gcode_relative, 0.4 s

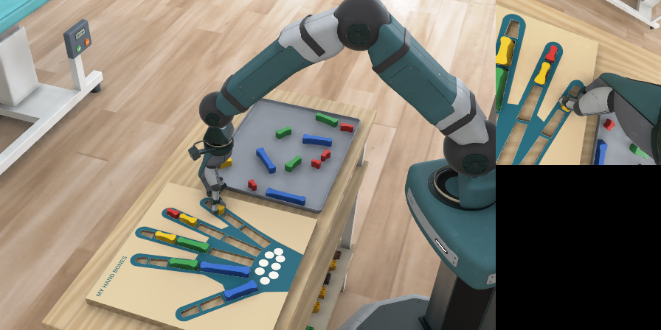R 518 -205 27, -25 55 -80, 32 -73 -60, 0, tips 46 44 120, 21 45 120, 5 41 64. Base. Camera 727 819 1001, -19 -75 -64, -97 25 0

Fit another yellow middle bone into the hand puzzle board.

G91 G1 X-0.2 Y0.1 Z-2.7
